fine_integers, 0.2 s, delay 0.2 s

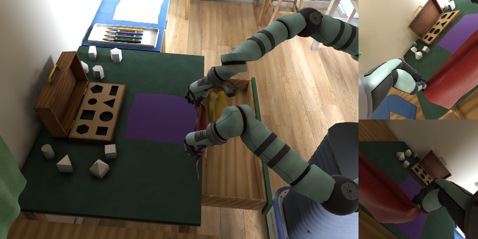R 709 -82 978, 0 1 -100, 100 -3 0, 0, tips 7 41 99, 17 33 102, 4 50 104. L 716 122 980, 0 1 -100, -100 3 0, 0, tips 14 -30 104, 18 -39 104, 4 -32 102. Base. Camera 774 634 1728, -1 -65 -76, -100 -4 5
70945,-8189,97778,-22549,-21828,-110,0,738,4088,9934,1705,3330,10199,411,4996,10388,71576,12242,98031,-21815,22523,38,0,1416,-2955,10388,1795,-3889,10443,417,-3159,10214,0,0,0

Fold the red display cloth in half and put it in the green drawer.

71542,-7697,97394,-22538,-21839,8,0,1760,6750,8105,1384,1241,8671,420,3814,9855,72209,12919,97475,-21867,22570,66,0,1926,-6874,7853,1261,-1155,8491,479,-2385,9603,-361,-370,5
